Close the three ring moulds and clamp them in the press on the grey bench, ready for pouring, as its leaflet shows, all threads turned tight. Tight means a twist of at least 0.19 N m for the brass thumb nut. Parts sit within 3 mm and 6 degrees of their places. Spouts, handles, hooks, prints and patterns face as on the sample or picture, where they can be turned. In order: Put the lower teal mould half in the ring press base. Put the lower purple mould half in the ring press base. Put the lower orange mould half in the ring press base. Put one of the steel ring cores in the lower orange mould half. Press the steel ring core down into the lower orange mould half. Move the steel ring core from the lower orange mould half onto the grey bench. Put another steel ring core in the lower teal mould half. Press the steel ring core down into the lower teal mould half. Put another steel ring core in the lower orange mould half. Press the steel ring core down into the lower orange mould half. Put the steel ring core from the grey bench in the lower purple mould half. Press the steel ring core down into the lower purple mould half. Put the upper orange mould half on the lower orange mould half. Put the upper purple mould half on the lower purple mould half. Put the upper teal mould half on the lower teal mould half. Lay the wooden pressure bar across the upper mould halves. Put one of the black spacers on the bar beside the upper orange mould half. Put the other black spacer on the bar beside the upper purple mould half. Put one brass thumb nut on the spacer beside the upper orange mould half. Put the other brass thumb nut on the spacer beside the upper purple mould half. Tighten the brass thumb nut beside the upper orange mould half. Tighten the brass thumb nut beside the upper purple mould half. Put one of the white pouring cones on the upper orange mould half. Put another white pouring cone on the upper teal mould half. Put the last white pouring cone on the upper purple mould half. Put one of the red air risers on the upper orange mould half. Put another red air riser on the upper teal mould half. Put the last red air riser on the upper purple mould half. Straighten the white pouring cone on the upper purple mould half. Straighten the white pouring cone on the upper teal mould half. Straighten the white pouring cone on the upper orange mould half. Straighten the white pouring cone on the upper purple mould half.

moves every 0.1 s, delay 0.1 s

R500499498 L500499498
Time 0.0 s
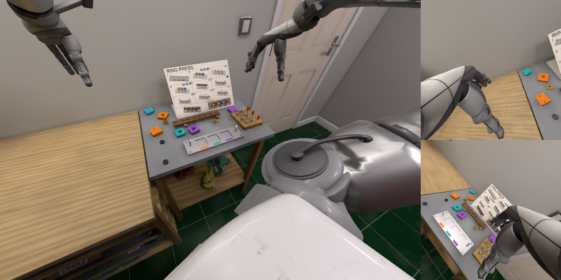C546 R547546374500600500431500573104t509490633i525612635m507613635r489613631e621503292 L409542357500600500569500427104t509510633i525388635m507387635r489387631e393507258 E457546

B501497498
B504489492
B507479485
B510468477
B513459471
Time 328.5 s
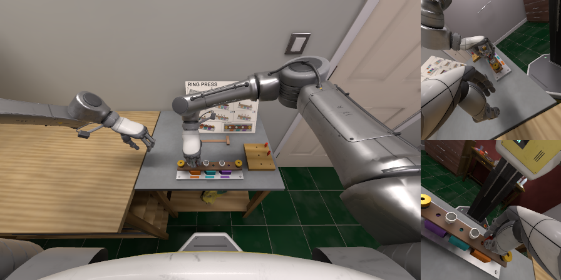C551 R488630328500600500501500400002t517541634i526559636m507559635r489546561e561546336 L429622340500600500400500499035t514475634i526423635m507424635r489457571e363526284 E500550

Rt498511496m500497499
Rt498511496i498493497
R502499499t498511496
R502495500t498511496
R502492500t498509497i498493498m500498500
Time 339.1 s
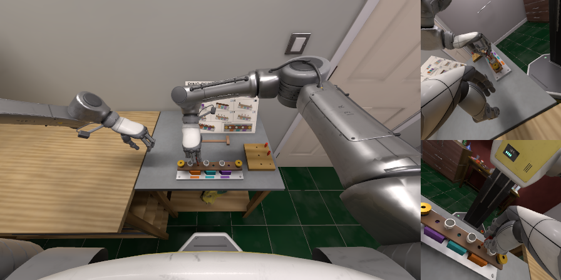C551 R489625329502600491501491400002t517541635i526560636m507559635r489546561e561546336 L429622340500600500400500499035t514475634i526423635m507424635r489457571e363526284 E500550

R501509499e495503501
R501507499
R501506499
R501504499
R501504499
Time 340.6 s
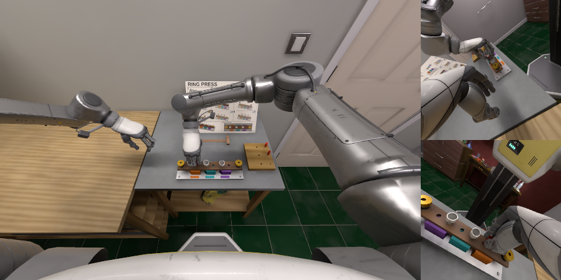C551 R489630329503600492501492400001t517542634i526560636m506558635r489546561e559549336 L429622340500600500400500499035t514475634i526423635m507424635r489457571e363526284 E500550

Rt501516494
Rt502516494
Rt502516494
Rt502516494
Rt502516494
Rt502518493
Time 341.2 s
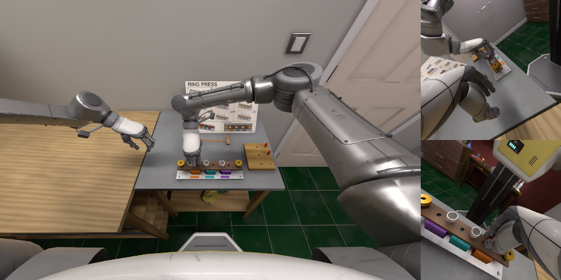C551 R489631329503600492501492400000t517542634i526559636m507558635r489546561e559550336 L429622340500600500400500499035t514475634i526423635m507424635r489457571e363526284 E500550

R502504499t502521492i497489496m499492496
R502506499t502521492m499491496
R502508499t502521492
R501510498t502520492m500492496
R501509498t502518492i496487495
R501507499t501517493
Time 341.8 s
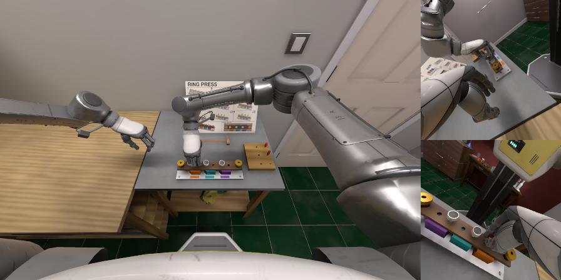C551 R489633329503600492501492400000t518546633i527561636m506554633r489546561e559551336 L429622340500600500400500499035t514475634i526423635m507424635r489457571e363526284 E500550

Rt501517493
Rt501516493
Rt501516493
R501503499t501511495i497489496m500499499r500500501
R501501499t499499499i498498498m501507501r500499505
R501501499t498488501i500506499m501514502r500498509
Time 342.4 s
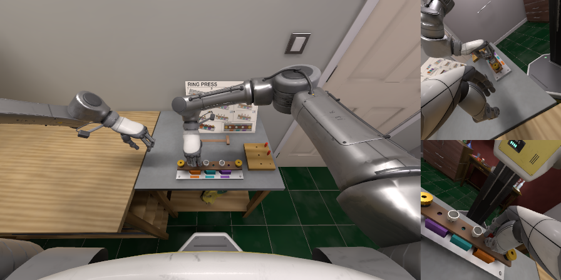C551 R489633329503600492501492400000t518546633i527562637m506554633r489546561e559551336 L429622340500600500400500499035t514475634i526423635m507424635r489457571e363526284 E500550

Rt498486502i500506499m501514503r500499507
R501500498t498486502i499505499m501515504r500499506
R501498497t499494501i498503499m501514504r500499503
R501495496t500499500m501515504
R501490496i498501500m501515504e498493500
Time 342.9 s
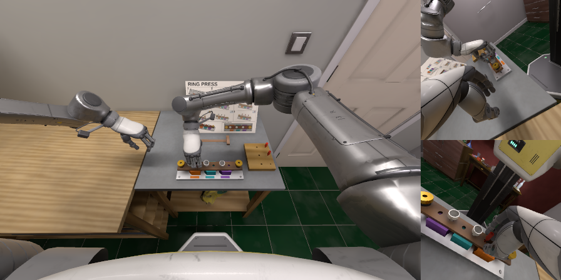C551 R489632329503600492500492400019t515532634i526570635m506563633r489544571e559551335 L429622340500600500400500499035t514475634i526423635m507424635r489457571e363525283 E500550

R501485497m501512503
R501484499i500499501m500497500
R501487499i501498500m500493499
R501489500i501498500
R501493499m500496499
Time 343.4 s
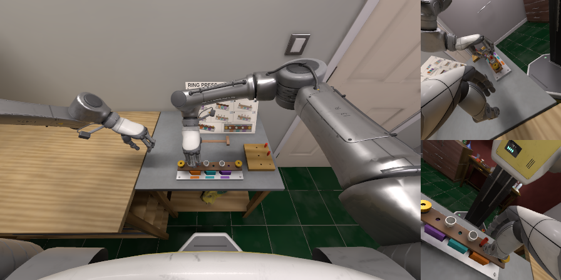C551 R489627329503600492500492400022t516533634i525569635m507571636r489543571e560547336 L429623340500600500400500499035t514475634i526423635m507424635r489457571e363526284 E500550

hold
hold
hold
R502502495504500502500t500502500i500498500m500497500
R502505492508500503500t501504500i500496500m500495500
R502503493506500502500i500496500m500495500
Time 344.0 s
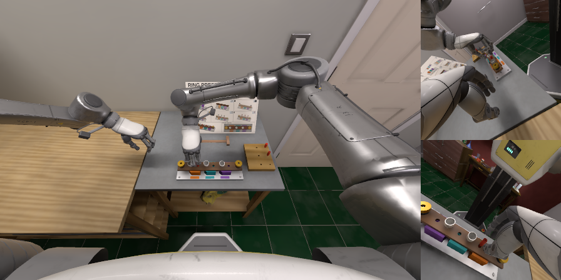C551 R489626328502600494501494400019t516533634i526568635m507568635r489543571e562546335 L429623340500600500400500499035t514475634i526423635m507424635r489457571e363526284 E500550

R502501497t501504500i500495500m500495500
R501501499t501503500i500495500m500495500
R501502499t501503500e497501500
R501503499t501503500i500497500e496500500
R501503499t500502499m499498499e497502500
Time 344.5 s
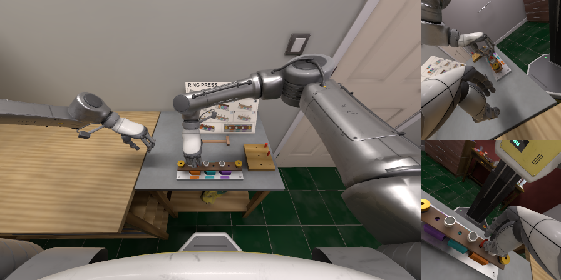C551 R489627327500600500501500400006t517538634i526561635m507561636r489543571e563544335 L429622340500600500400500499035t514475634i526423635m507424635r489457571e363526284 E500550

R501502500t501509497i499495498m499495497r500500498e498504500
R501503501t500501501i499500500m499500500r500500501
R500503502t500503499i499498499m500498499r500500499
R500502503t500501500r500500498
R501504502t500502499i500497500m500498500
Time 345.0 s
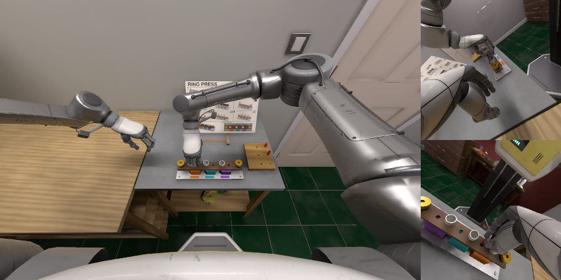C551 R489628328500600499501499400000t518544633i525559635m506558634r489543571e562545336 L429622340500600500400500499035t514475634i526423635m507424635r489457571e363526284 E500550

R501507501i500497500r500500497
R501508500r500501498
R501509500t500503499
R502508500t500503499r500501499
Rt500503499r500500499
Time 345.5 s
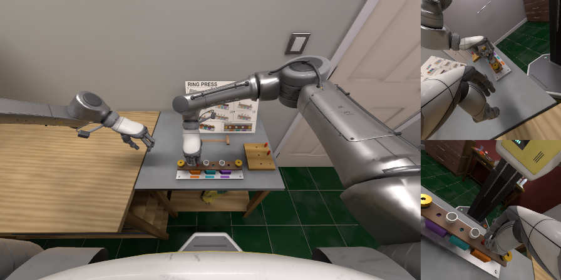C551 R488630329500600500501500400000t517543633i525556635m506555633r489544567e562546336 L429622340500600500400500499035t514475634i526423635m507424635r489457571e363526284 E500550

Rt500503499r500500498
Rt500504499
Rt500504499r500501498
R501503499t500504499r500501498
R501499498t500504499r500501498
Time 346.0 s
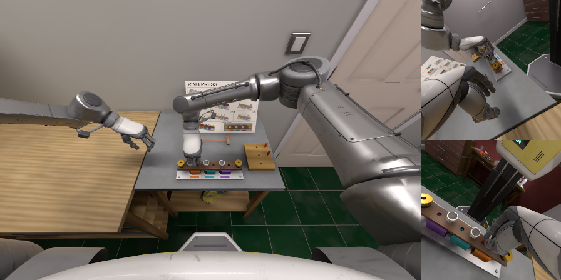C551 R489630329500600500501500400000t517543633i525556635m506554633r489545564e562546336 L429622340500600500400500499035t514475634i526423635m507424635r489457571e363526284 E500550

R501496498t500503500
R502492498
R504488498501497500500t499498500i500503500m501504501r500499502
R507486500501493500500t498492500i501509500m501510501r500499505e498491500
R517489502500488500500t498488501i501512501m500513501r500498507e502493500
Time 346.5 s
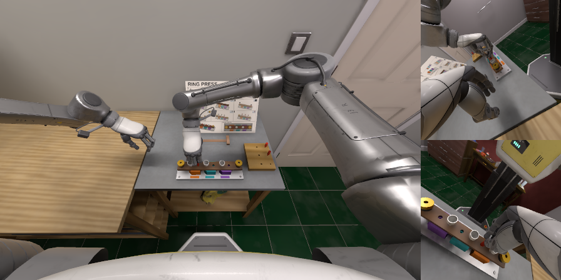C551 R490626329500600500504500400000t517544633i525558635m507557634r489545564e563544335 L429622340500600500400500499035t514475634i526423635m507424635r489457571e363525284 E500550

R529494505500485500500t498489501i500511501r500499506e512494499
R541499508500484500500m500506500r500499504e520498499
R548501510500484500500e525498498
R553502510500484499500e528499497
R554503510500483499500e530497495
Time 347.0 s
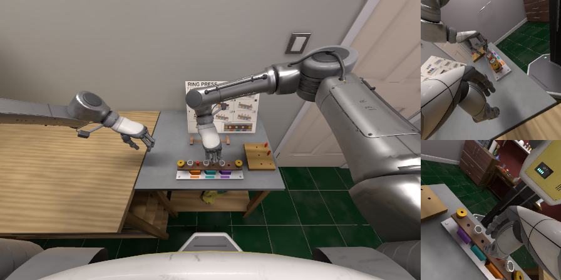C551 R509624333499600500532500405022t515531634i525570636m507570635r489543571e572540335 L429622340500600500400500499035t514475634i526423635m507424635r489457571e363525284 E500550

R554503510500483499500
R554503510500484499500
R554504511500484499500e532499491
R555504511500484499500e530496490
R555504511500484499500e529496489
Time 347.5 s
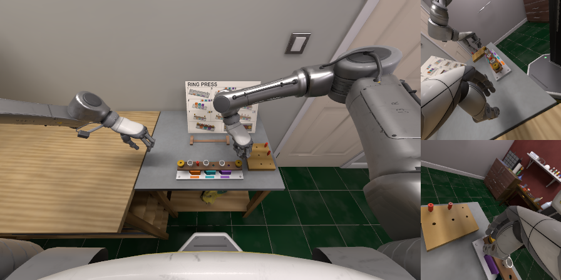C551 R537627339499600500559500419023t515531634i525570636m507570635r489543571e590539331 L429622340500600500400500499035t514475634i526423635m507424635r489457571e363526284 E500550

R554504511501483499500
R553504510501483499500
R552505510501484499500
R544507508500484499500
R535508506500484499500
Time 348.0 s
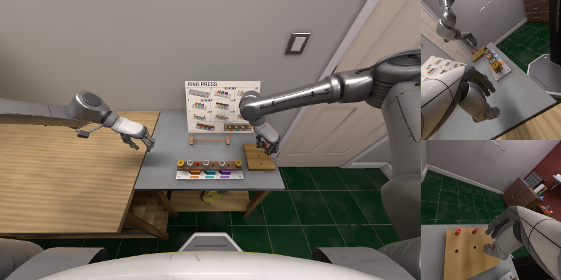C551 R565629346500600500581500441023t515531634i525570636m507570635r489543571e608538323 L429622340500600500400500499035t514475634i526423635m507424635r489457571e362526284 E500550

R522510504501486500500
R511511502501489500500e502503499
R504507500501493499500e499502501
hold
hold
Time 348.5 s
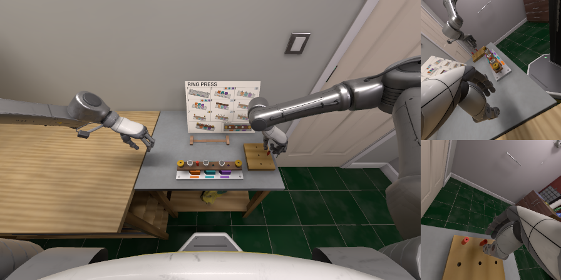C551 R573634347500600500591500459023t515531634i525570636m507570635r489543571e613539320 L429622340500600500400500499035t514475634i526423635m507424635r489457571e362526284 E500550

hold
R501506499
R501512499
R501512499500501501500
R501508499t500503500i500497500m500499501
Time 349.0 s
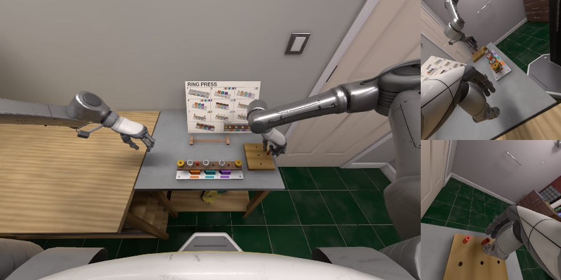C551 R573637348500600500591500458023t515531634i525570636m507570635r489543571e613541320 L429622340500600500400500499035t514475634i526423635m507424635r489457571e362526284 E500550

R500504499t501506500i500494499m500496500
R500502499i500494500m500495500
Rt501505500i500494500m500494500
Rt501504500i500495500m500495500
Rt501504500i500494500m500495500
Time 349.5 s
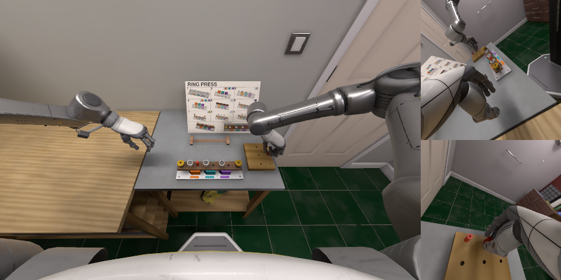C551 R573639348500600500591500458010t516538634i525563636m507564635r489543571e613543320 L429622340500600500400500499035t514475634i526423635m507424635r489457571e362526284 E500550

Rt501504500i500494500m500495500
Rt500499500i500499500m500495500
R501498499m500495500
R501493499t501505498i499495498m500499499
R500486499500501500500t501511497i499493498m500499498r500501498
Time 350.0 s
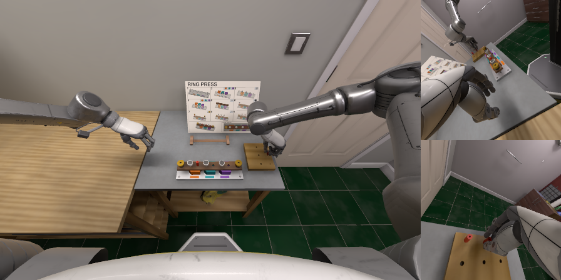C551 R573638348500600500591500458006t516537635i526560636m507558636r489543571e613543320 L429622340500600500400500499035t514475634i526423635m507424635r489457571e362526284 E500550

R499475498500505500500t501512497r500500497
R497467498500510500500t501510498m499498499r500500497
R490464496500515500500t501509498m499497499r500500497
R481465494499517500500t501509497i498492497m499496498r500500497e489480504
R471472491499518500500t501510496r500500497e481484509
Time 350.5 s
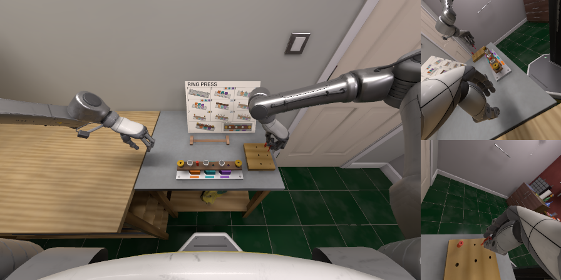C551 R570623346500600500582501443003t517540635i527560636m506559635r489544567e613535319 L429622340500600500400500499035t514475634i526423635m507424635r489457571e362526284 E500550

R461480489499518500500t501511497i498491497r500500497e476492513
R453489487499519500500t501511496m500498499r500501497e471498516
R449495485500519500500t501511497r500501497e467500517
R447499485500518501500t501510497i497491497r500501497e467504516
R448500485499518501500e469506514
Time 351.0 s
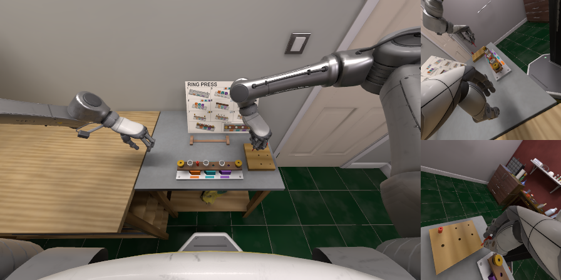C551 R547616340500600501558500419001t517541634i527559636m506557634r489544563e601530325 L429622340500600500400500499035t514475634i526423635m507424635r489457571e363526284 E500550

R448501484499518501500e468507513
R448501484500518501500t501510497m500499500r500502499e468508512
R449502485500518501500e469507510
R451503486500519501500e470508509
R458506487500519501500t501510497i497490496e478508506
